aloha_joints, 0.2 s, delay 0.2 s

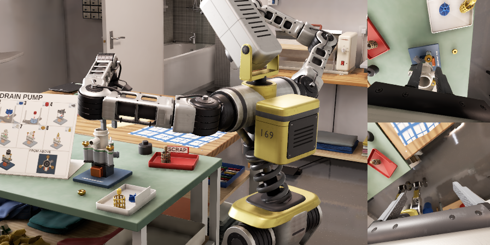R joints 144 63 -111 95 -63 115 -146, 370 -350 359, 0 0 -100, 0 -100 0, 110. L joints 99 49 -85 94 -83 102 -136, 467 243 205, 0 0 -100, 4 100 0, 31. Torso joints 444. Base. Camera -962 1222 704, 71 -65 -27, -68 -74 0
[1.733, 0.850, -1.482, 1.641, -1.448, 1.774, -2.370, 0.28, 2.512, 1.092, -1.940, 1.655, -1.101, 2.009, -2.552, 1.00, 0.444, 0.000, 0.000, 0.000]

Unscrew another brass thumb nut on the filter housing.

[1.709, 0.874, -1.484, 1.679, -1.475, 1.731, -2.364, 0.28, 2.513, 1.091, -1.940, 1.655, -1.100, 2.009, -2.551, 1.00, 0.444, 0.000, 0.000, 0.000]
